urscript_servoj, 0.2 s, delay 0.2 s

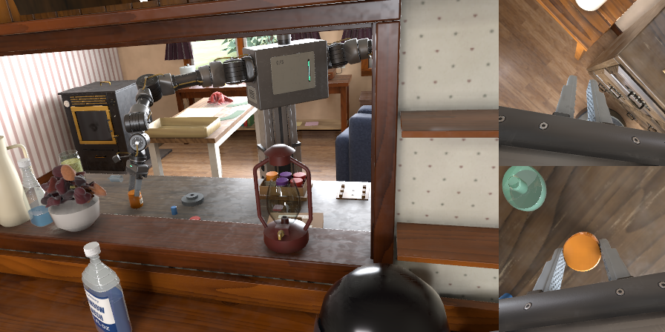R joints 98 103 -121 86 -56 -15 -36, 248 -792 67, 10 -30 -95, -95 -31 0, 48. L joints 108 54 -122 122 -57 -22 -31, 526 344 171, 43 -3 -90, -7 -100 0, 16. Torso joints 869. Camera 1903 -794 753, -89 27 -37, 33 94 -10
servoj([1.7113, 1.7893, -2.1061, 1.4950, -0.9816, -0.2648, -0.6306]) # right
rq_move(143) # right
servoj([1.8813, 0.9409, -2.1233, 2.1246, -0.9949, -0.3902, -0.5483]) # left
rq_move(218) # left
set_torso([0.869])

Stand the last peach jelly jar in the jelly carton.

servoj([1.7195, 1.8463, -1.7936, 1.5798, -1.3003, -0.3050, -0.6328]) # right
rq_move(172) # right
servoj([1.8840, 0.9432, -2.1227, 2.1240, -0.9958, -0.3866, -0.5503]) # left
set_torso([0.868])
